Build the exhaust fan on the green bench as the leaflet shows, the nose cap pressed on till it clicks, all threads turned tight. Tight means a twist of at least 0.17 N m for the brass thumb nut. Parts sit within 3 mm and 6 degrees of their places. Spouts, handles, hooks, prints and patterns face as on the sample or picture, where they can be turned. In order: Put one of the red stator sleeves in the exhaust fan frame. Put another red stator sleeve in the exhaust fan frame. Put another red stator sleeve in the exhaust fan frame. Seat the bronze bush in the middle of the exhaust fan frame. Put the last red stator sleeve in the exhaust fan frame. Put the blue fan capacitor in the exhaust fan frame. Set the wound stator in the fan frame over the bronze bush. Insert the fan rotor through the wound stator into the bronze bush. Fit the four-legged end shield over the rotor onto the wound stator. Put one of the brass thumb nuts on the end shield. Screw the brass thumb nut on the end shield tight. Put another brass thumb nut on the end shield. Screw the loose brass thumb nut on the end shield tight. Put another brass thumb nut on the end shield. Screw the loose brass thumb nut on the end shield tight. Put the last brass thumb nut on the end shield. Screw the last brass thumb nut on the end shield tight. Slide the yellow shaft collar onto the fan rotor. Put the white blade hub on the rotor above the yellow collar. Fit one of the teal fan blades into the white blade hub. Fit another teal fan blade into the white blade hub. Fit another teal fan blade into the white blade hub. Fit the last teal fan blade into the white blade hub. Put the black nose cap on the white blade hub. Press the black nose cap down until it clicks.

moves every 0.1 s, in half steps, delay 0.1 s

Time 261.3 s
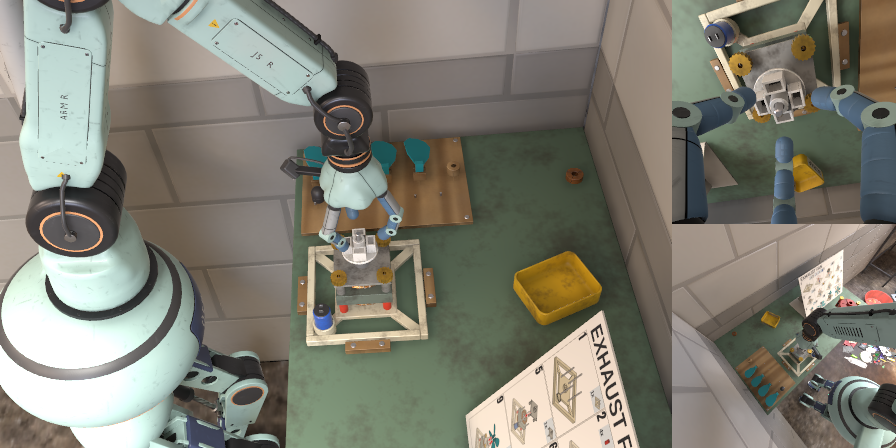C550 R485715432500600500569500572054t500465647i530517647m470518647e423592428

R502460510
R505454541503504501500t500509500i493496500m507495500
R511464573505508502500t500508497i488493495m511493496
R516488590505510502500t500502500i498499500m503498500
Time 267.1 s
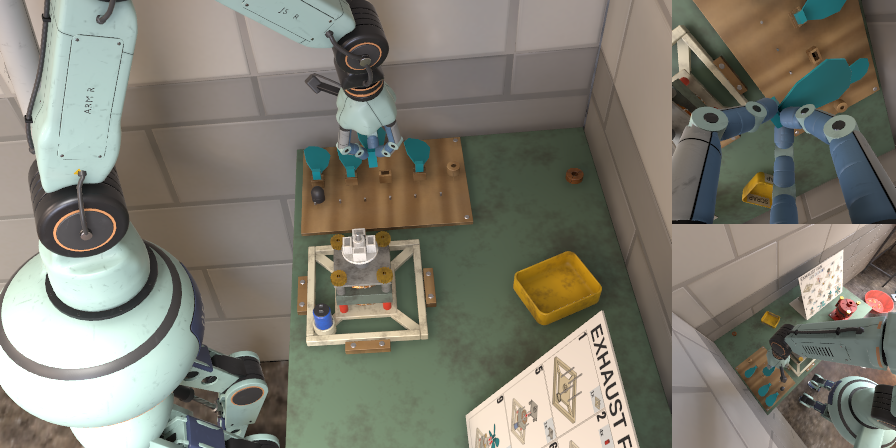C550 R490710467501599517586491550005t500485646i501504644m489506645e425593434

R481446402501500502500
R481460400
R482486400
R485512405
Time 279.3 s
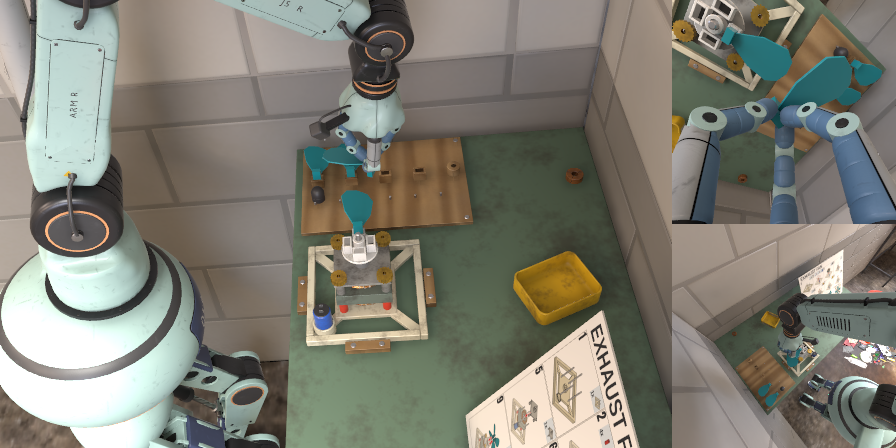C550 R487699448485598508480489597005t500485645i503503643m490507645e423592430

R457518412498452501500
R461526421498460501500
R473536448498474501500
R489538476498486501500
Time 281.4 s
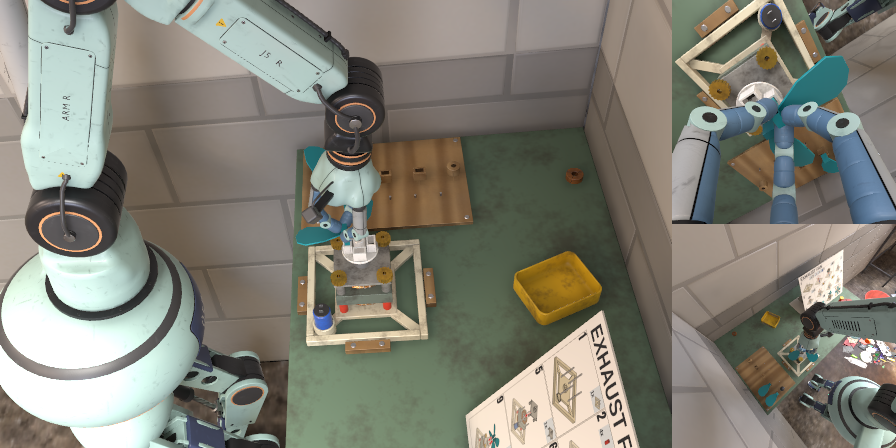C550 R479712431483599501451491587006t500485645i504504644m489506645e425592428

hold
hold
hold
hold
Ri494498497
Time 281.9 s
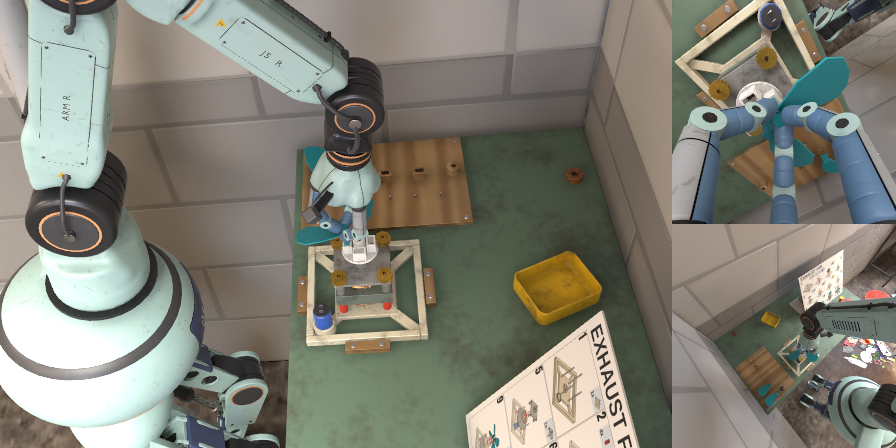C550 R479712431483599501451491587006t500485645i504504644m489506645e424592428

hold
R501502502500498500500
R503506501
R502508499t500518490i493498497m517480485
R500510500t500520488i491496495m519479482
R500512500
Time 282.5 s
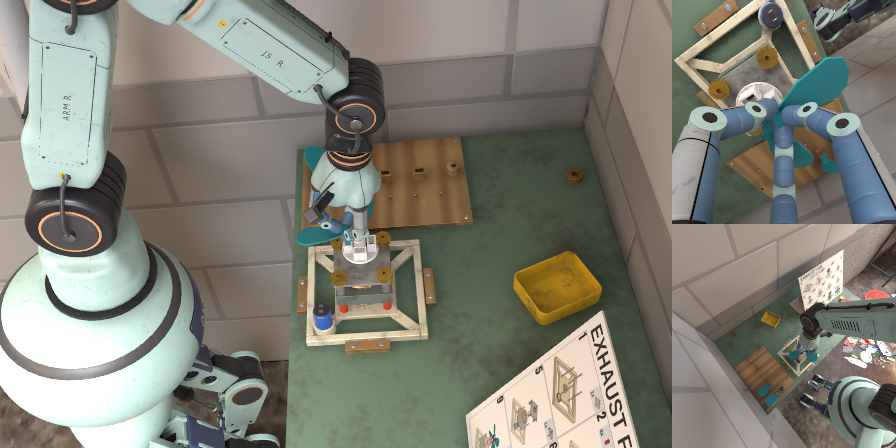C550 R479713431483599501450491586006t500485645i504504644m489506645e425592428

R501514502498498501500t500519489m518480483
R501516502i492496496
R503518501497500499500
R502518499
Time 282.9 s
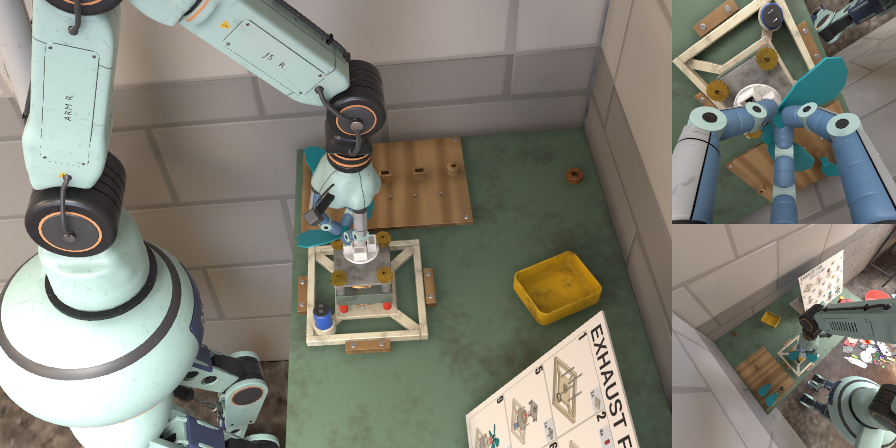C550 R479714431483599500450492586006t500485645i503504643m489506645e426593428

R501518502
R501518502
R501520502498500501500
R500522500t500516491i485489487m520488486
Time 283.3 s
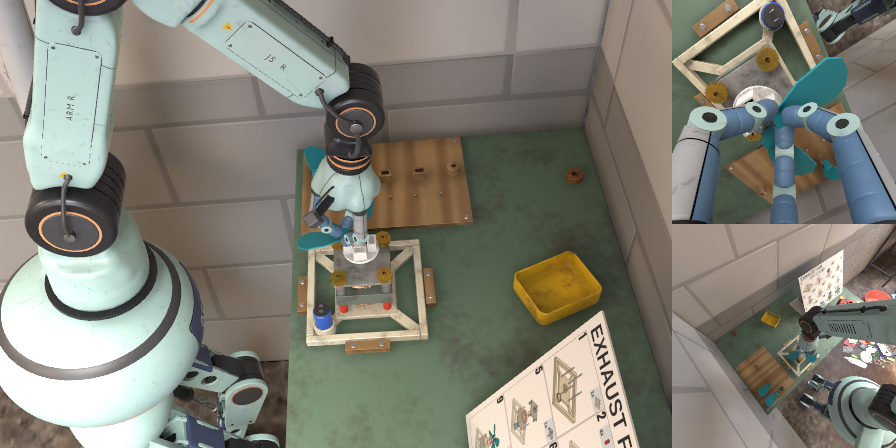C550 R479716431484599499450493586005t500485645i503504643m490507644e427593429

R502522499498500501500
R502516499
R503506501
R503502501
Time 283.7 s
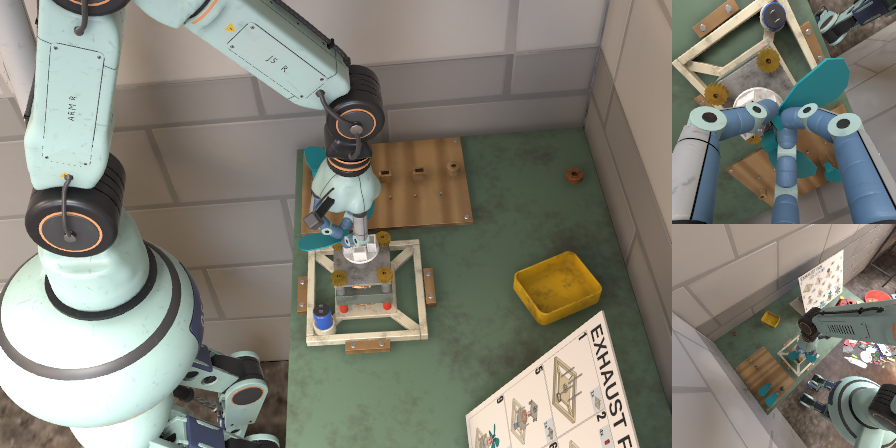C550 R479717431484599498450493586005t500486645i502504642m492508644e427593429

R502500499
hold
R500500500
Rt500514493i488491491m516487489
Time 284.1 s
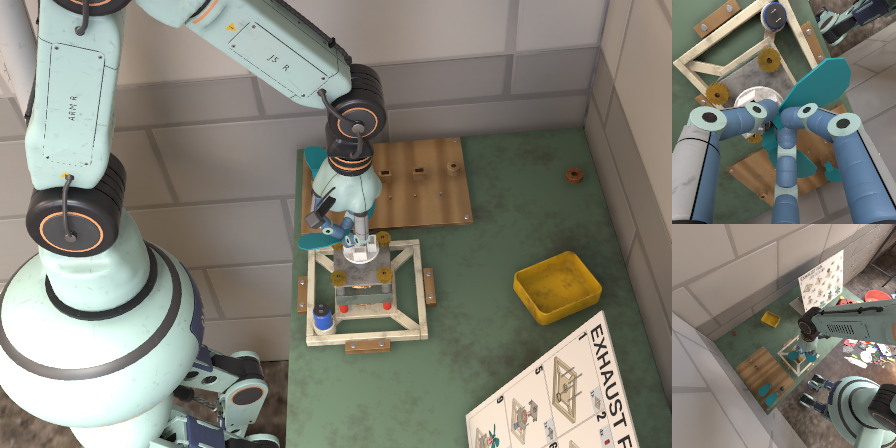C550 R479716431483599498450494586005t500485645i503504642m491508644e427593429

Rt500511495i492493494m512489492
Rt500506498i495496497m507493496
R500498500t500501499i499499499m502499499
R500496500t500499500i501501500m499501500
R500492500t500497499i503502499m497502499
R500488500t500495500i508505501m495502500
R500482500t500493500i513506502m492502500
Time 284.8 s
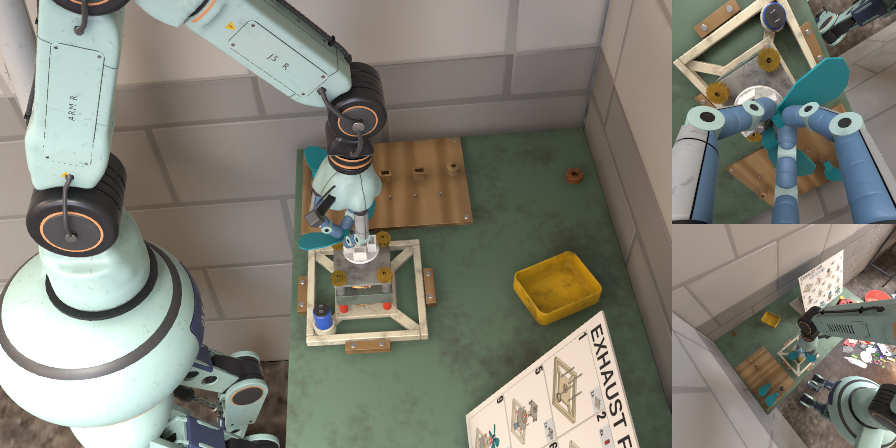C550 R479715431483599498450493586010t500482645i505505642m489510645e426593429

R500484500t500495501i512505503m493501501
R500490500t500499501i509503503m495501502
hold
hold
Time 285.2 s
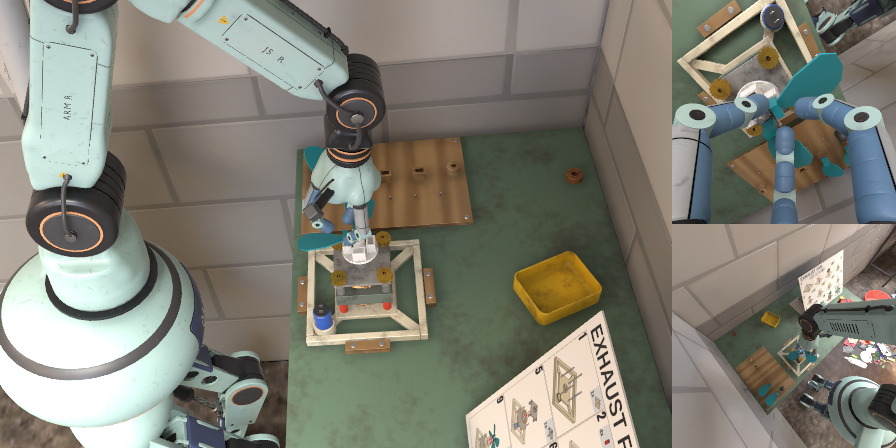C550 R479712431483599498450493586027t500477646i517510646m482512646e424592428

Rt500500501
R499494503m500499500
R499476509500506500500
R495464526500516500500
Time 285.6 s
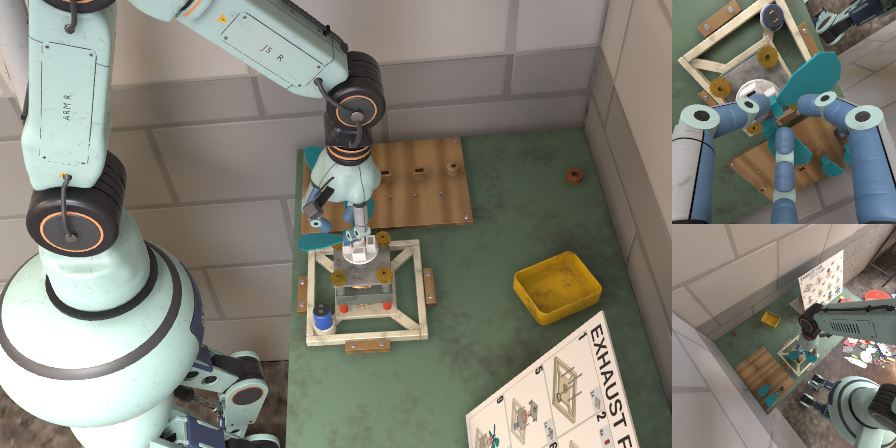C550 R479710432483599498451493587028t500478647i519511646m481511647e423592428

R485468555502532499500
R477478580502546499500
R476486589503554501500t500500499
R476496589503558501500
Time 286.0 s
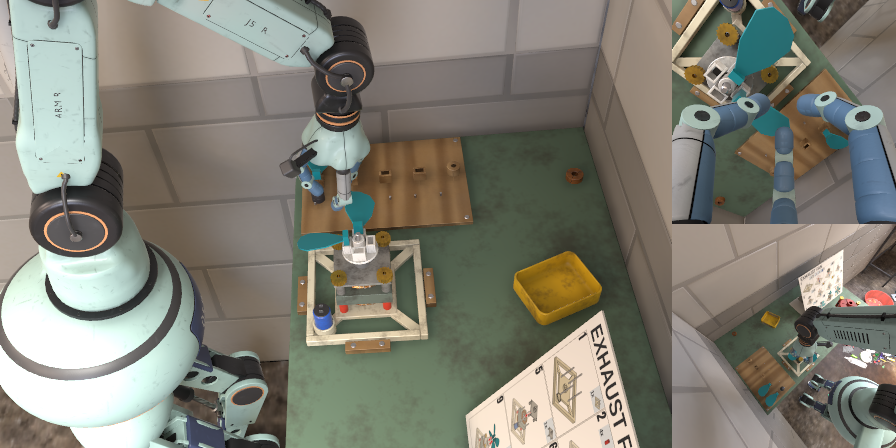C550 R475705448484599504481493598028t500478647i519511646m481511647e417590430

R479508583503560501500
R480520576503560501500
R481532572503562501500
R481542567504562499500
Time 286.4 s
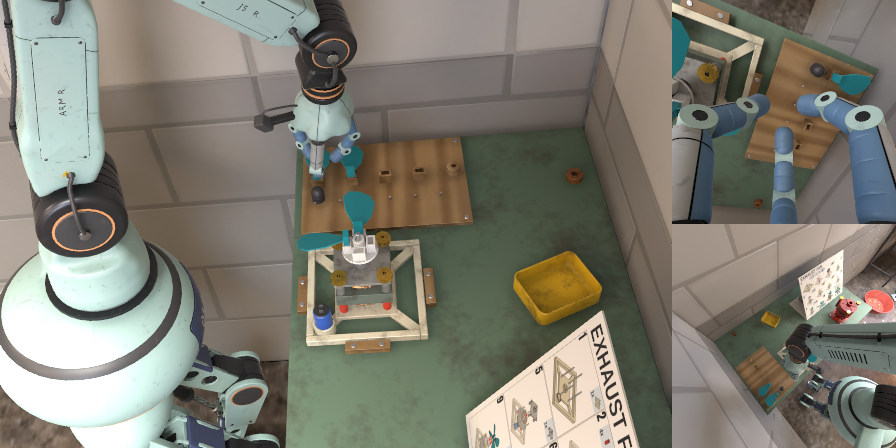C550 R470708465487599510526493596028t500478646i519511646m481511647e417590432

R483550567504562499500
R481554567502562499500
R481558572502560499500
R481562572504558499500
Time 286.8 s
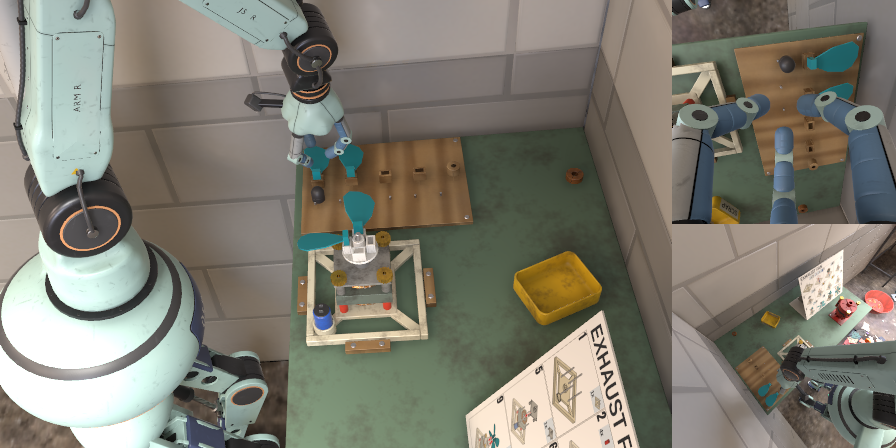C550 R467720480494599515566493575028t500478646i519511646m481511647e422593438

R481566567504552499500
R485564555502542499500
R491556533502526499500
R497540514502512499500
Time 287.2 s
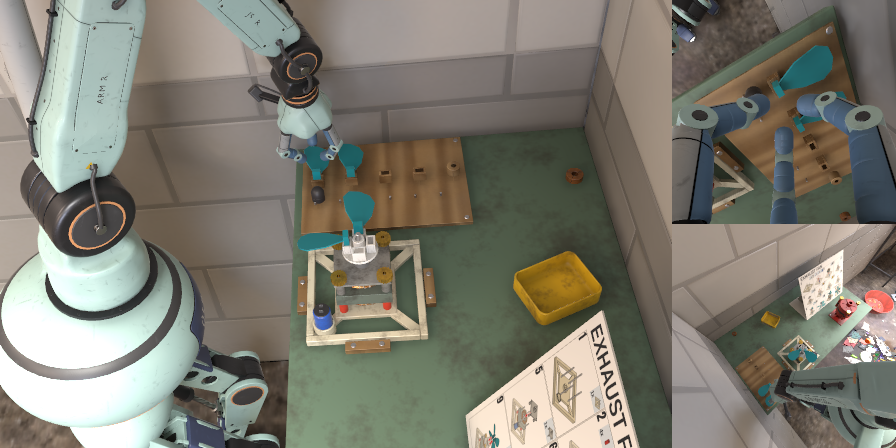C550 R464733491500599516585492552028t500478646i519511646m481511647e430598448

R499520503
hold
hold
R500518500500498500500
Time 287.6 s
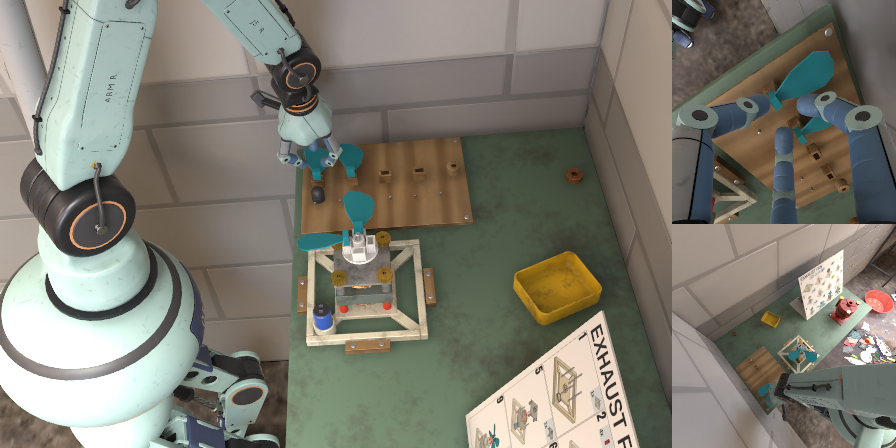C550 R463736492500599517586491550028t500478646i519511646m481511647e431599449

R501538502
R501542502
R500534500
R499520498
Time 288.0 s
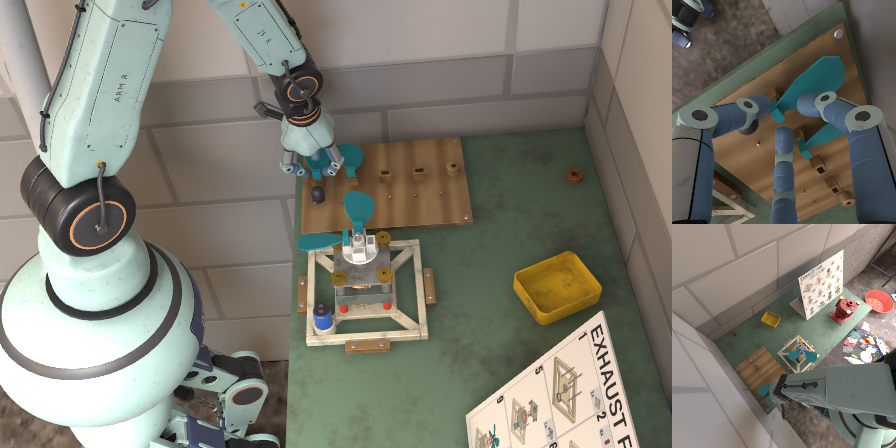C550 R464743492500599517586491551028t500478646i519511646m481511647e437603454

hold
hold
hold
Rt500504500i497498500m504497500
hold
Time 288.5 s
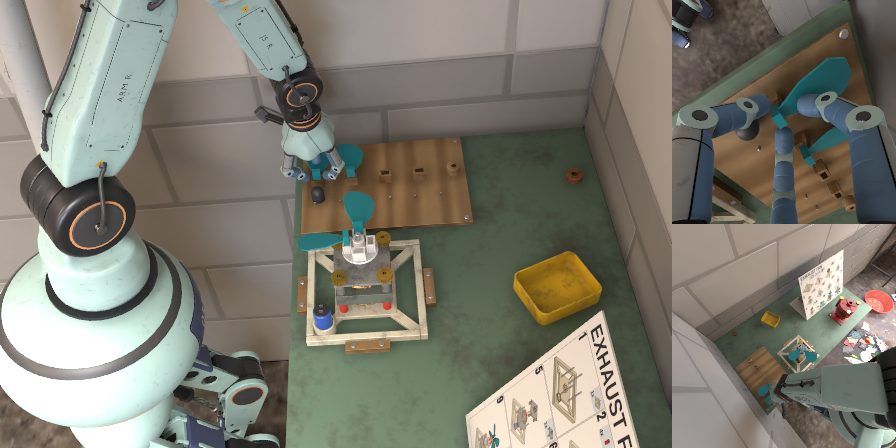C550 R464744492500599517586491551027t500478646i519511646m481511647e437604454

Rt500504500i496498500m504497500
Rt500504500i497497500m505497500
Rt500504500i497497500m505498500
Rt500504500i497497500m505498500
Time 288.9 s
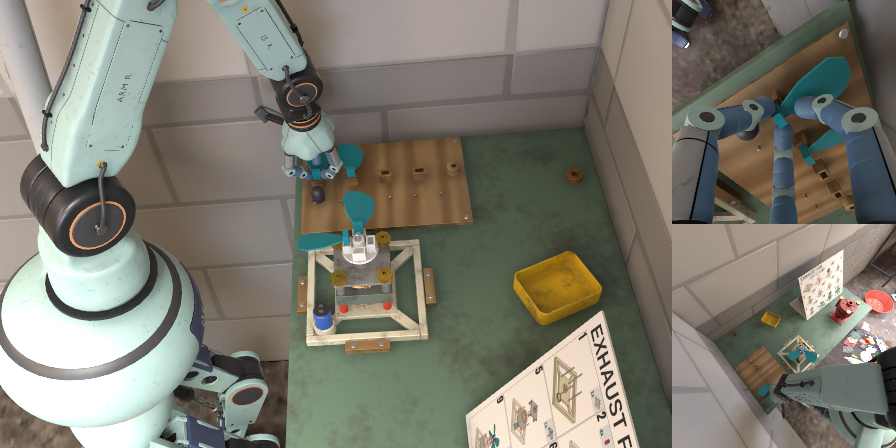C550 R464744492500599517586491551018t500483647i515510646m486508647e437604454

Rt500499500i497497500m501500499
Ri497497500
Ri497497500
Rt500504499i498497499m505497498
Rt500512495i489492493m514491492
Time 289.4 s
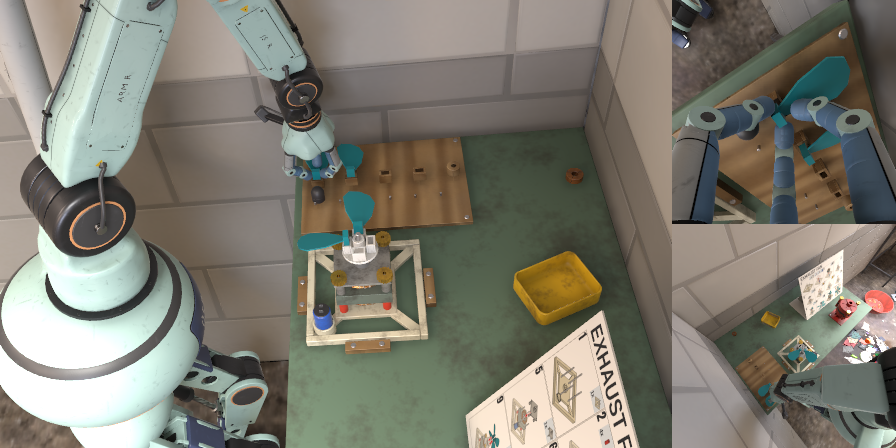C550 R464744492500599517586491551016t500482647i511508646m487508647e437604454

Rt500518491i481488487m522487486
R498502501t500519490i481488486m523486484
Ri487492490m522485484
Rt500512494i494496496m515487490
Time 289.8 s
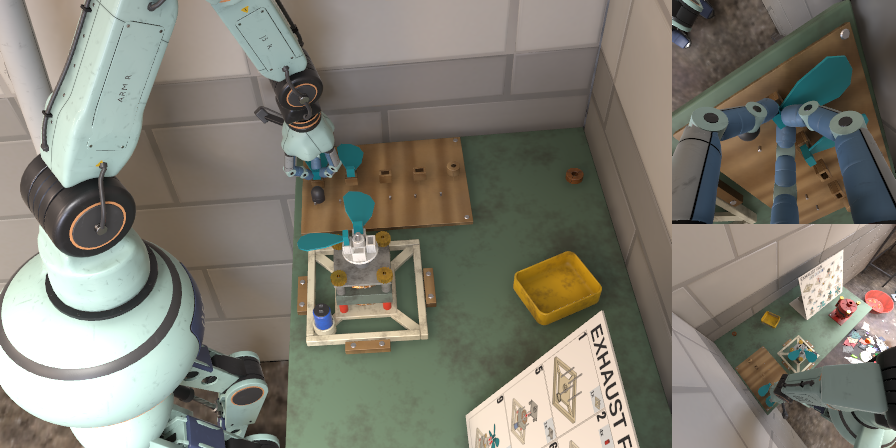C550 R463744492500599517586491551006t500486645i504503642m490508646e437604454

Rt500513493i492495495m517486488
Rt500515492i490494493m519484486
R501488502t500517491i488493491m521483484
R501468502
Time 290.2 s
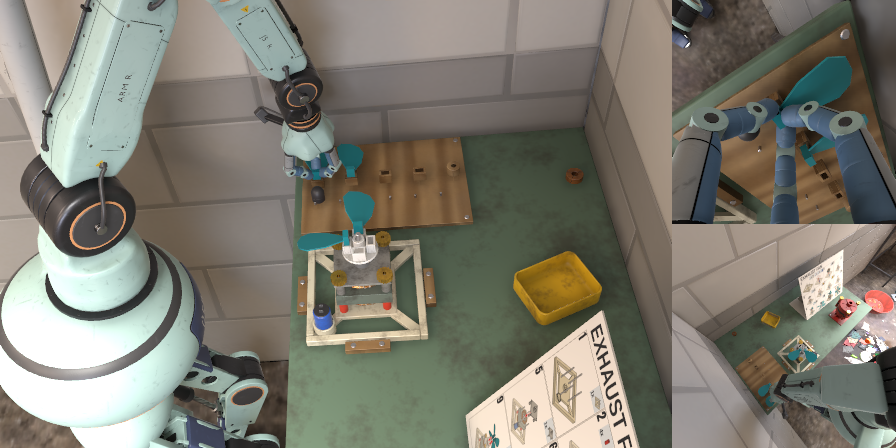C550 R464744492500599517586491551006t500486646i505503642m490508646e437603454

R501440497500502500500
R503418490500510500500
R510408477500522500500m519482484
R518410457501536502500
